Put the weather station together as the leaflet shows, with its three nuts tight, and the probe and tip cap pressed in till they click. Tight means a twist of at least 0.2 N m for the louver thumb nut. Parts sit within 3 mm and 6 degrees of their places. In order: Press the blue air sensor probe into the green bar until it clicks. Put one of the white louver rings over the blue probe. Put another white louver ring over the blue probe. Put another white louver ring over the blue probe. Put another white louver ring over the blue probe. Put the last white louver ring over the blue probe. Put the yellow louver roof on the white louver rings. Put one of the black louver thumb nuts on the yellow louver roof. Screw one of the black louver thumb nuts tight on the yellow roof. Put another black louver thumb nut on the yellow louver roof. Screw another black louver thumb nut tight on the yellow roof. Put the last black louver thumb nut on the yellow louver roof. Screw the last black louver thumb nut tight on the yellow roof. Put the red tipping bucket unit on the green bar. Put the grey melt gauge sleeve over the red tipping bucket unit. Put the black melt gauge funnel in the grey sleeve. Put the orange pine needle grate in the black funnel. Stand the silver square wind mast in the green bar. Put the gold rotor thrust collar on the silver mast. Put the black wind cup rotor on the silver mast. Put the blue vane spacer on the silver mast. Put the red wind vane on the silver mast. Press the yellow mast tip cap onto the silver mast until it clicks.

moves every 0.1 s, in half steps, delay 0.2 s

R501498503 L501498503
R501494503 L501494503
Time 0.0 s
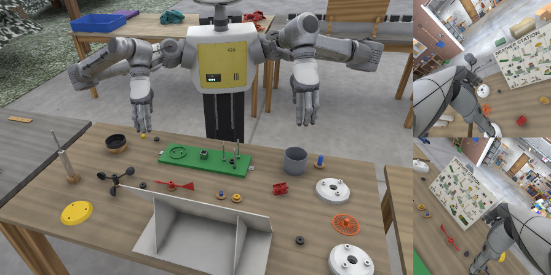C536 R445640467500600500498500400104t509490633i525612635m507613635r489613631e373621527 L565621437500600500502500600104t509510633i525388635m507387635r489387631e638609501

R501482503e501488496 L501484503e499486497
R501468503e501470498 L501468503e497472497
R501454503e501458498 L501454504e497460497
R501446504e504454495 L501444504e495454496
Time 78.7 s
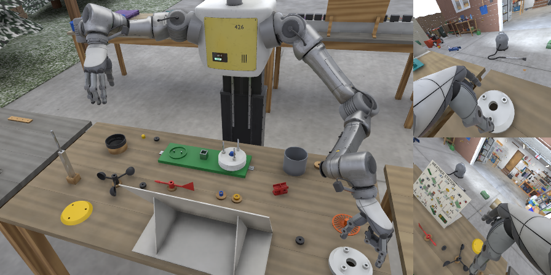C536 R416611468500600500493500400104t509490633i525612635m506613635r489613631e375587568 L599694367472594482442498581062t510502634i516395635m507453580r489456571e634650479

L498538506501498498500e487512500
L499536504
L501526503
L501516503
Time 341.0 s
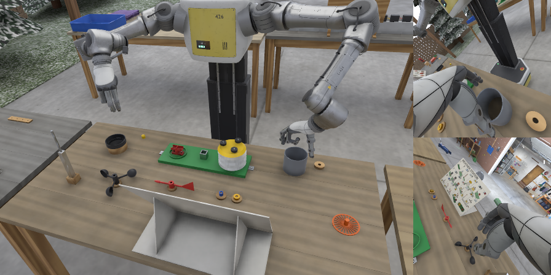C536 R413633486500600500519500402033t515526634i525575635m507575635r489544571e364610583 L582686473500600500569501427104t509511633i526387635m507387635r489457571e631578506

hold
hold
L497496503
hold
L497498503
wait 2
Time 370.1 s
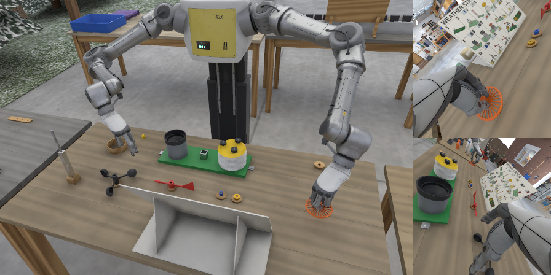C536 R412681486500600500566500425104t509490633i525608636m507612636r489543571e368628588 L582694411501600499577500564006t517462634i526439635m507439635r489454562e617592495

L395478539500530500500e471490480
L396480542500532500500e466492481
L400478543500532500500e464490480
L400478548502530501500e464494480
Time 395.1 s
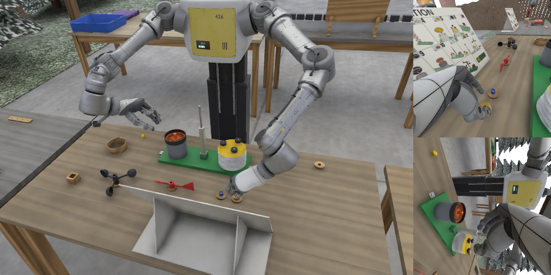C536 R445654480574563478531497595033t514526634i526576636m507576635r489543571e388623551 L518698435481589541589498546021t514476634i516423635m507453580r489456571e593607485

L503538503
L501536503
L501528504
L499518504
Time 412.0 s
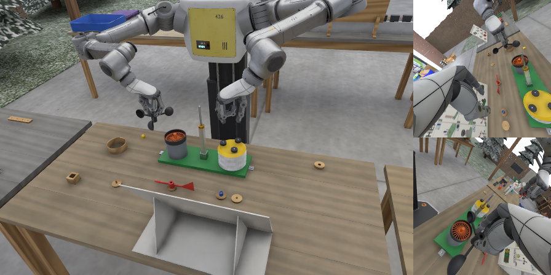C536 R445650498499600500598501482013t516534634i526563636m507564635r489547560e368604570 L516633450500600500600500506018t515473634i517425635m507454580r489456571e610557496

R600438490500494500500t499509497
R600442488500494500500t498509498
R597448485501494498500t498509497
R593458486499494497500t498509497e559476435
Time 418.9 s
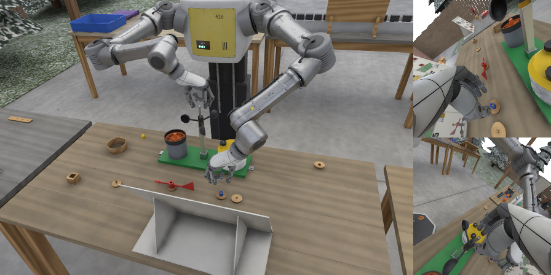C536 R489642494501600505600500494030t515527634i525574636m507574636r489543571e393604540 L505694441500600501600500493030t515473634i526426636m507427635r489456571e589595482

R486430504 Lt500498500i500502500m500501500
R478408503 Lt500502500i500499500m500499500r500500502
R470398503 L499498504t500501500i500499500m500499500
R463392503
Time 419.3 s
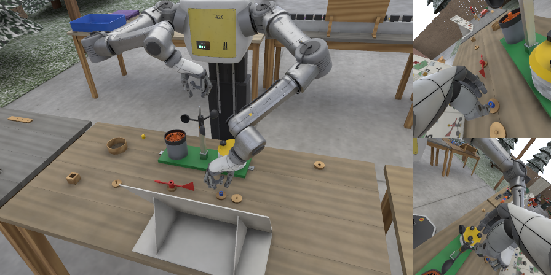C536 R487629494501600505600500494030t515528634i525574636m507574636r489543571e392596540 L504698440501600500600499492026t515470634i525429635m507428635r489457571e587599482

R460392502
R461394502
R461396502
R466408502e499446508
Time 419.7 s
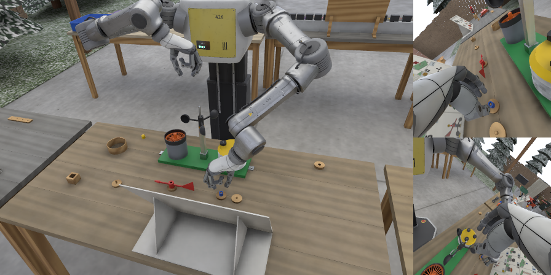C536 R479606494501600505600499494030t515528634i525574636m507574636r489543571e389584542 L504698441501600500600499492027t515471634i525427635m507427635r489457572e586599482

R470422503
R478442503
R487460502
R491478501
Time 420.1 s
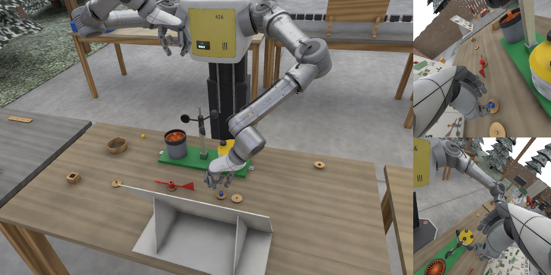C536 R473588494501600505600499494030t515528634i525574636m507574636r489543571e388573544 L504698441501600500600499492027t515471634i525427635m507427635r489457572e587600482

R497490503
hold
hold
hold
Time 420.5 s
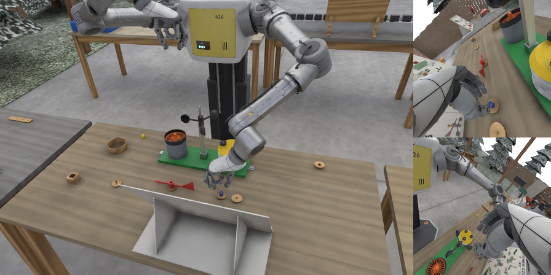C536 R471584494501600505600500494030t515528634i525574636m507574636r489543571e389570544 L504698441501600500600499492027t515471634i525427635m507427635r489457572e587599482

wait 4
L502514501499500502500
L504530501
L503538503
L499534502
L499528502
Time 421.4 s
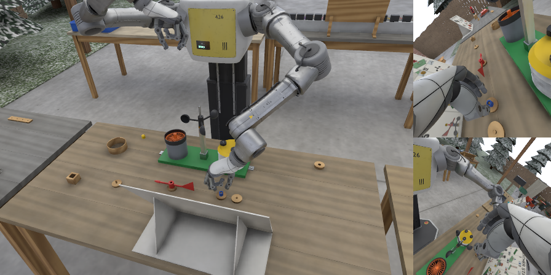C536 R471584494501600505600500494030t515528634i525574636m507574636r489543571e389570544 L505701440500600500600500492028t515471634i525427635m507427635r489457572e586603482

L501518503
hold
R501498503
Lt500499500i500501500m500501500
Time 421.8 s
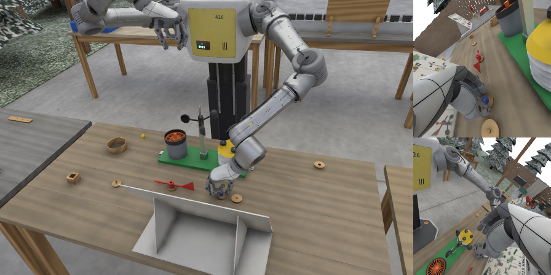C536 R471585494501600505600500494030t515528634i525574636m507574636r489543571e389570544 L505708440500600500600500492028t515471634i525427635m507427635r489457572e585608483

L499498504t501496500i500504500m500504500
Li500505500m500505500
Li500505500m500505500
Lt500497500i500505500m500505500
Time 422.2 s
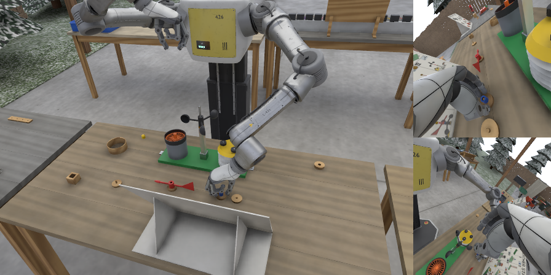C536 R472584493501600505600500494030t515528634i525574636m507574636r489543571e389570544 L505708440500600500600500492025t515470634i525429635m507429635r489457572e585608483

Li500505500m500505500
Lt500497500i500505500m500505500
Lt500497500i500505500m500505500
Lt500497501i500505500m500505500
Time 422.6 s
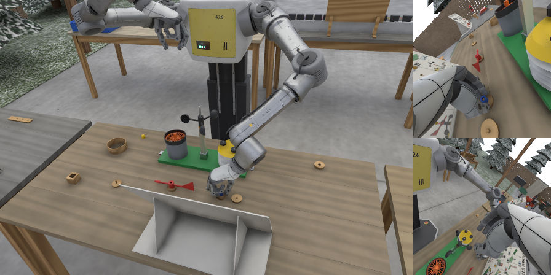C536 R472584493501600505600500494030t515528634i525574636m507574636r489543571e389570544 L505708440500600500600500492014t516466634i525435635m507436635r489457572e585608483

Lt501497501i500501500m500499500
Lt500497499i499502499m500502499r500500499
Lt501493497i499503498m500504498r500500497
Lt500497498m500504498r500500497
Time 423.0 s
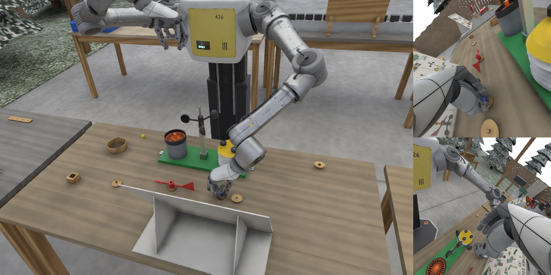C536 R471584493501600505600500494030t515528634i525574636m507574636r489543571e389570544 L505708440500600500600500492009t516464635i526439636m507439636r489457572e585608483

Lt500497499i500503499m500503499r500500497
Lt500497499r500500497
Lm500502499r500500497
Lr500499498
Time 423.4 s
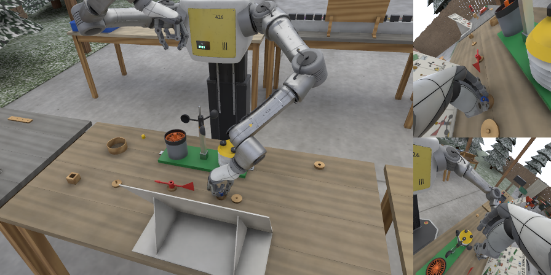C536 R471584493501600505600500494030t515528634i525574636m507574636r489543571e389570544 L505708440500600500600500492008t516463634i526439635m507439635r489457568e585608483

R499496504 L501496503
R499486504 L501486503e494490498
R501474504 L499476502
R501462504 L499470502r500499499
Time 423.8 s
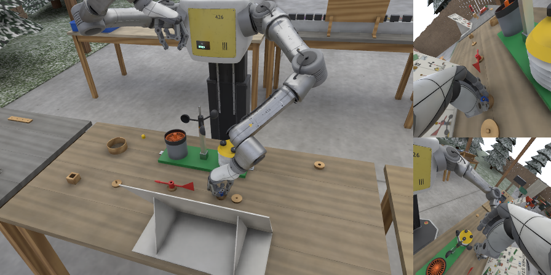C536 R471584493501600505600500494030t515528634i525574636m507574636r489543571e389570544 L505708440500600500600500492008t516463634i526439635m507439635r489456565e585608483

R501458504 L501470504i499502499
R501464503 L503464505r500500499
R501476503 L503460509500502500500t500496499
L509446524500504500500
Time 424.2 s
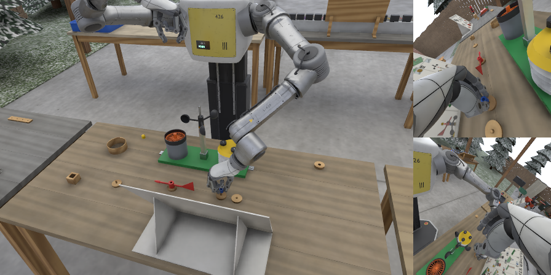C536 R471578494501600505600499494030t515528634i525574636m507574636r489543571e390566544 L505703440500600500600500492008t516464634i526440635m507439635r489455565e586603482

R499494504 L517430539501506498500e532442504
L525420559501508498500e542428507
L528418568500508500500t500495499e549432516
L532420576503508499500t500494499i500503500m500503499r500500499e553432524
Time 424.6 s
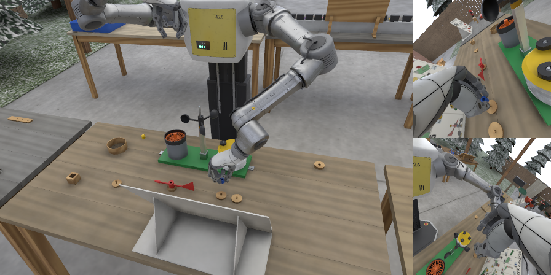C536 R472575493501600506600500494030t515528634i525574636m507574636r489543571e391565543 L507692444500600499599500490008t516464634i526439635m507439635r489455564e592594483

L532422578503510499500r500499499e550436527
L523420579503510499500t500494498i499504499m499504499r500499498
L513418578503508499500t501493498m499505498
L496416577503508499500t501493498
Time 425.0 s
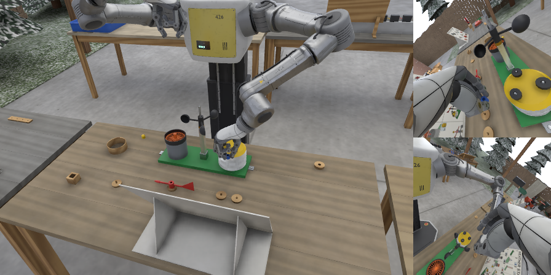C536 R472574494501600505600500494030t515528634i525574636m507574636r489543571e391565543 L513675459500600499599500484008t516463634i526439636m507439635r489455563e603578488

L480416574501510498500e506448514
L463416568501510498500e487448506
L451418562503508499500
L438422556503508499500
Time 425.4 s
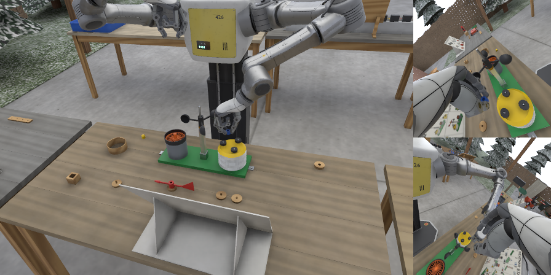C536 R472574494501600506600500494030t515528634i525574636m507574636r489543571e391565543 L513658474501600499597499478007t516463634i526440636m506440635r489454562e610566493

L429424551503508499500
L428434546501508498500t500494498m500503499e442464485
L433446544501508498500t500495499m500502500r500500501e440468485
L443470538500508500500t500495499e446482485
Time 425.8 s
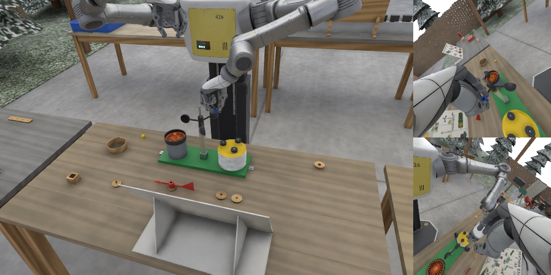C536 R472574493501600505600500494030t515528634i525574636m507574636r489543571e391565543 L502642486502600499596498472007t516463634i526440635m506440635r489454562e603557493

L457496530t500495499i500503499r500501502
L478514516t500494498m500503498
L494518506
L501512503
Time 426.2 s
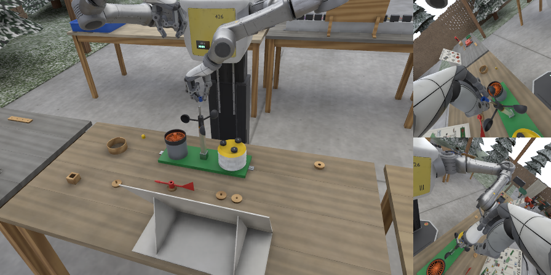C536 R471574494501600505600500494030t515528634i525574636m507574636r489543571e391565543 L489635493503600499594497467008t516464634i526440635m506440636r489455563e592551490

hold
L501500504500502500500
hold
L499500502500500500500
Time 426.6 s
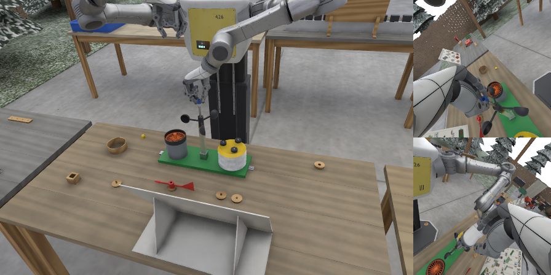C536 R472574493501600505600500494030t515528634i525574636m507574636r489543571e391564543 L489638493502600499594498467007t516463634i526440635m507440635r489455564e591553489

hold
L501498503t500495499i499503499m500501500
L501500503502500501500
L501504503503500503500
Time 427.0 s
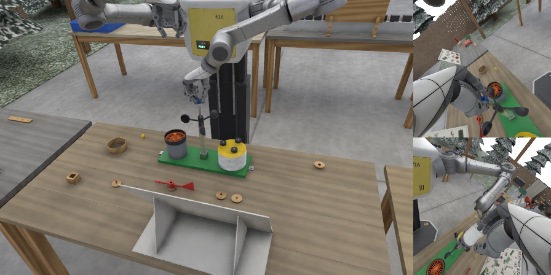C536 R471574494501600505600500494030t515528634i525574636m507574636r489543571e391565543 L488638493502600499594498467007t516463634i526440635m507440635r489455564e591553489

L502510501503500505500
L504512501503500503500
L501512503
L499510504
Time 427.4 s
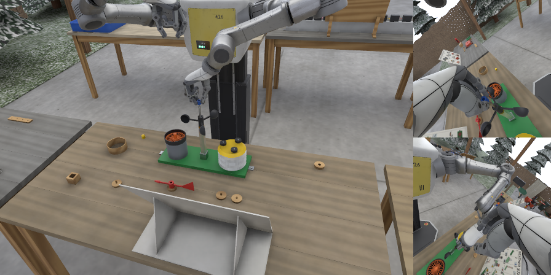C536 R471574494501600505600500494030t515528634i525574636m507574636r489543571e391565543 L489639493500600501594500467007t516463634i526440636m507440635r489455564e592555489

L499512504
L501516504
L501526503
L501538503e484514491
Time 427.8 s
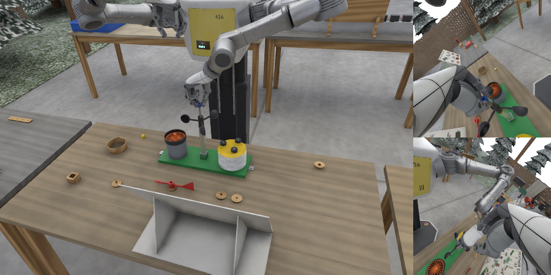C536 R471574494501600505600500494030t515528634i525574636m507574636r489543571e391565543 L489642493500600502594501467007t516463634i526440636m507440635r489455564e592557488

L499540502e489516490
L499532504e490518491
L501522504e492514493
L501514503
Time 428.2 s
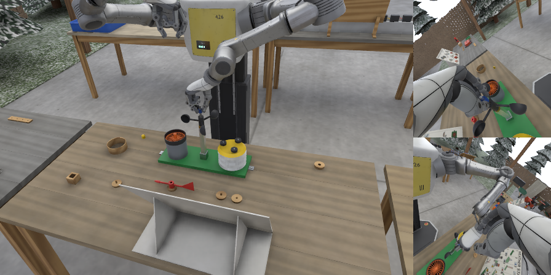C536 R471574494501600505600500494030t515528634i525574636m507574636r489543571e391565543 L489649493500600502594501467007t516463634i526440636m507440636r489455564e590559487

L499508502
hold
hold
hold
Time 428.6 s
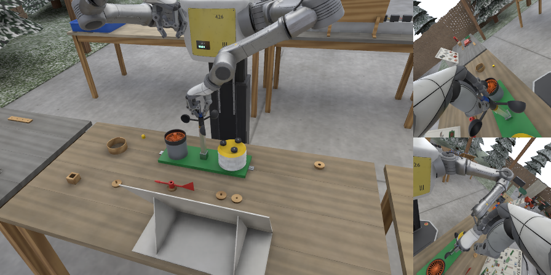C536 R471574494501600505600500494030t515528634i525574636m507574636r489543571e391565543 L489653493500600502594501467007t516463634i526440636m507440636r489455564e589561486

hold
hold
L501500504
hold
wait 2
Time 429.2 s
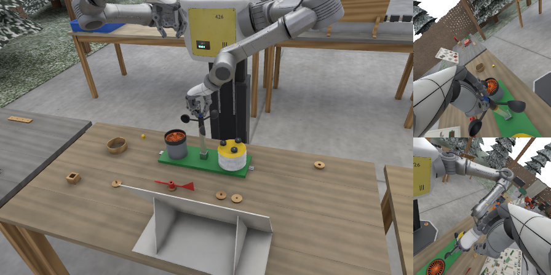C536 R471574494501600505600500494030t515528634i525574636m507574636r489543571e391565543 L489653493500600502594501467007t516463634i526440636m507440636r489455564e589561486

Re498484508
Re496456520
Re495438530
Re498434533
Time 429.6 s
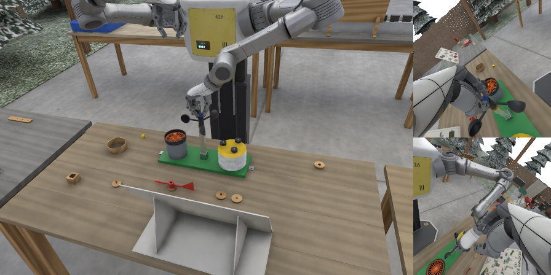C536 R471575494501600506600500494030t515528634i525574636m507574636r489543571e391563544 L489653493500600502594501467007t516463634i526440636m507440636r489455564e589561486

Re505434531
Re509436530
Re512440527
hold
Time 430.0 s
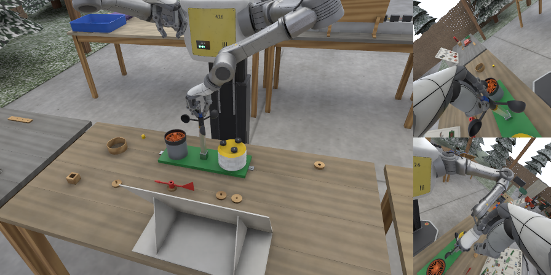C536 R472575494501600506600500494030t515528634i525574636m507574636r489543571e391549551 L489653494500600502594501467007t516463634i526440636m507440636r489455564e589561486

hold
hold
R497502501 Lt500495499
R494512500500506500500t500498500i500502500m500502500e497502503 Lt500498500i499502500m500501500
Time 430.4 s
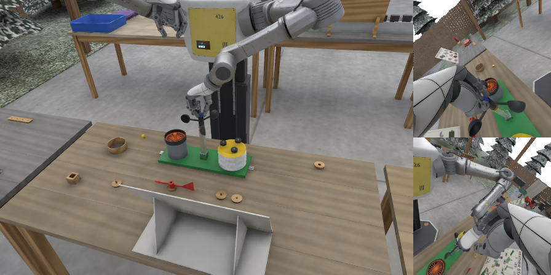C536 R472574494501600505600500494030t515528634i525574636m507574636r489543571e392541555 L489653493500600502594501467007t516463634i526440636m507440636r489455564e589561486

R487526500500512500500e488504511 Lt500500499i500499500m500499500
R476544496502522501500e476514515 Lt500501500
R465562493503530499500e469522519 Lm500499500
R458576488503534499500e465524524 Lt500501500i500499500m500499500
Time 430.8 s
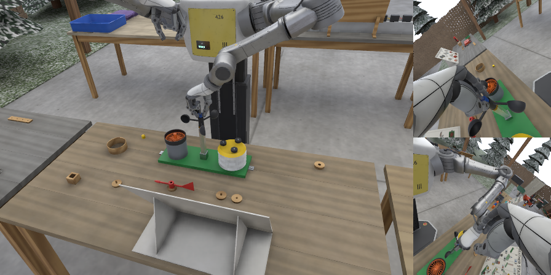C536 R470577493501600506599500490033t515526634i525575636m507575636r489543571e391541557 L489653493500600502594501467008t516464634i526439636m507440636r489455564e589561486

R456582488503536499500e466524527 Lt500501500i500498500m500498500
R456586488503538499500e469522526 Lt499505500i500494500m500493500r500500501
R458586488503540499500e471522524 L501496503t499506500i500492500m500491500r500501504
R458584488501540498500e474522521 L501482503t499504500m500492500r500501505
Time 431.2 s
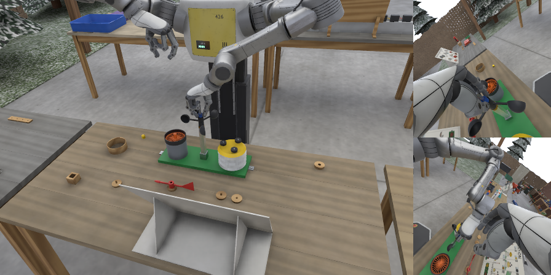C536 R462593490503600508594500466034t514526634i525576636m507576636r489543571e384545562 L489653493500600502594501467011t516465634i526438636m507438636r489455564e589561486

R458586488501540498500e480520517 L501464504t500501500m500497500r500501505
R463588486501538498500e487518508 L501448504t500499500
R468590483501538498500e492518499 L501440503r500500502
R473590479501540498500e499516489 L501446503500498500500i499500500
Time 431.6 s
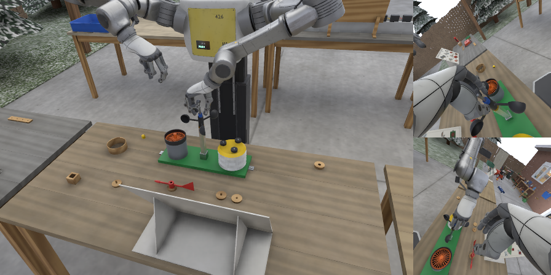C536 R453611487507599509581500441034t514526634i525576636m507576636r489543571e378549567 L489649493500600502594501467025t515470634i526430636m507429635r489456569e590559487

R478592476501540496500e504518480 L504456501
R483592474501540496500e507524473 L516460495500492500500
R490592472501538498500e500548468 L535458484500484500500
R499590472501538498500 L564468470500478500500
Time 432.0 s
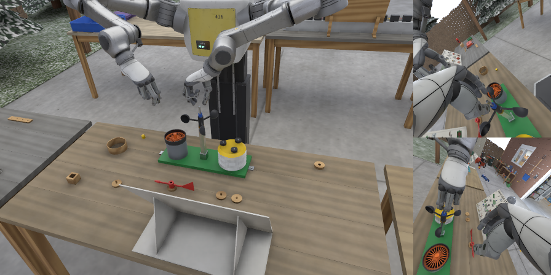C536 R447630482512599508561500421034t514526634i525576636m507576636r489543571e377552566 L489638493500600502595501468024t515469634i525430636m507429635r489456571e593554489

R504592470499540497500 L588482461498474499500
R509592465499540497500 L601494455498470499500
R512590462497540495500 L602500451499470497500e580504551
R517588461497540495500 L602504451501470498500e572508551
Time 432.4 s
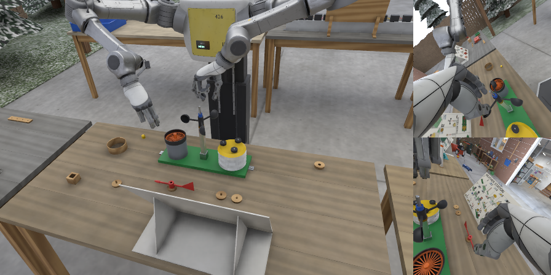C536 R446650476516599507537501407034t514526634i525576636m507576636r489543571e376566560 L501632487499600501598501482024t515469634i525430636m507429635r489456571e607551497

R519588462497540497500 L600502452501470498500e567510551
R521588461499540497500 L599502454499472497500e561510551
R521588461499540496500 L594502457499472497500e552510548
R521584461497540497500 L579502463499476497500
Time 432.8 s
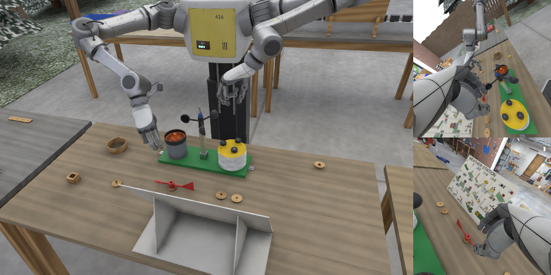C536 R449669468520598502509500400034t514526634i525576636m507576636r489543571e378590553 L523633477499600501600501504024t515469634i525430636m507429635r489456571e624553509

R520578464497538497500 L562500472499482497500
R518566470497532497500e547578479 L542500482499488497500
R512554477496526499500e541560484 L526500490499492497500
R507538483496518499500e531542489 L512498495
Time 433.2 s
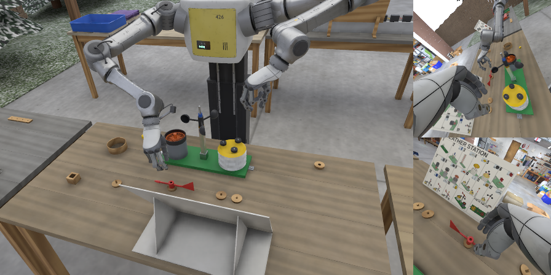C536 R454686459522597497482501402034t514526634i525576636m507576636r489543571e387611547 L540633468499600500598500521024t515469634i525430636m507429635r489456571e634555518

R506524489498512499500 L502498501500498500500
hold
L499498504
R499498502
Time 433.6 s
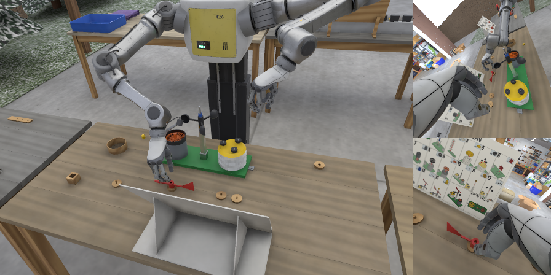C536 R456696455523597493468501405034t514526634i525576636m507576636r489543571e393619545 L544633466500600500597500525024t515469634i525430636m507429635r489456571e636556520

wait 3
L497498503
R497496501 L497496503
L497496503
hold
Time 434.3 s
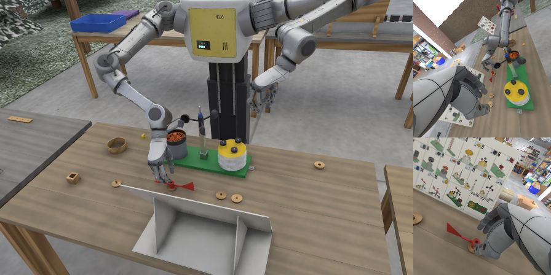C536 R456696455523597492467500405034t514526634i525576636m507576636r489543571e394620545 L544633466500600500597500525024t515469634i525430636m507429635r489456571e636556520

hold
R501514504498502499500
R500530506498504499500
R500540506
R499538504
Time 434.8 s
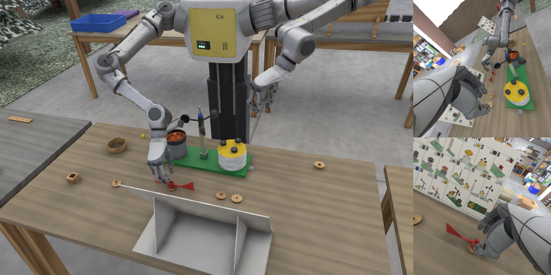C536 R456697454523597492467500406034t514526634i525576636m507576636r489543571e394621545 L544633466500600500597500525024t515469634i525430636m507429635r489456571e636556520

R501530503
R499518502
hold
hold
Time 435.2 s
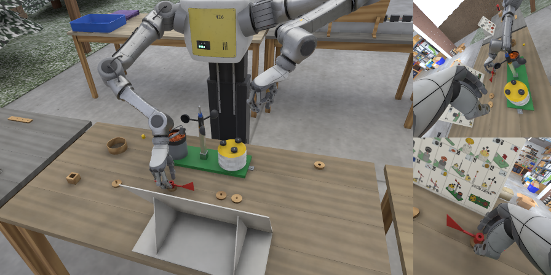C536 R456705455523597492466500406034t514526634i525576636m507576636r489543571e396627546 L543633466500600500597500525024t515469634i525430636m507429635r489456571e636556520

hold
Rt501504500i500495500m500496500
Rt501505500i500494500m500494500
Rt501505500i500494500m500494500
Rt501504500i500494500m500494500
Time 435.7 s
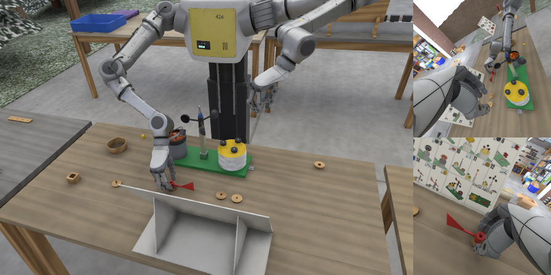C536 R456706455523597491466500406032t515526634i525575636m507575636r489543571e396628546 L544633466500600500597500525024t515469634i525430636m507429635r489456571e636556520

Rt501504500i500494500m500494500
Ri500494499m500494499
Rt501504500i500493499m500494499
Rt500502499i500497499m500498499
